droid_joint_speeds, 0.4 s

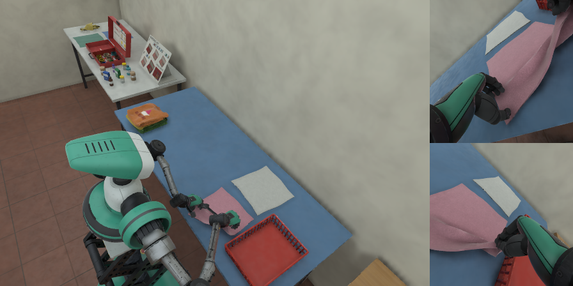R joints 18 73 -30 129 40 -57 44, 447 -249 93, 5 0 -100, 98 17 5, 0, tips 15 45 123, 22 50 126, 4 51 126, -13 47 122, -28 49 109. L joints 69 15 -102 112 21 -97 108, 372 -54 20, 5 1 -100, -99 -12 -5, 41, tips 15 -19 124, 21 -74 126, 4 -75 126, -13 -75 121, -27 -77 109. Torso joints 261. Base. Camera -104 -753 1395, 45 56 -70, 82 -57 7

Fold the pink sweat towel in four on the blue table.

[0.00, -0.01, 0.00, -0.01, 0.00, 0.00, -0.01, 1.00, 0.000, 0.000, 0.000, 0.000, 0.000, 0.000, 0.000, 0.000, 0.000, 0.000, 0.000, 0.000, 0.000, 0.000, 0.000, -0.02, -0.01, -0.02, -0.04, -0.03, 0.03, 0.00, 0.57, 0.000, 0.000, 0.000, 0.000, 0.000, 0.000, 0.000, 0.000, 0.000, 0.000, 0.000, 0.000, 0.000, 0.000, 0.000, 0.000, 0.000, 0.000, 0.000]
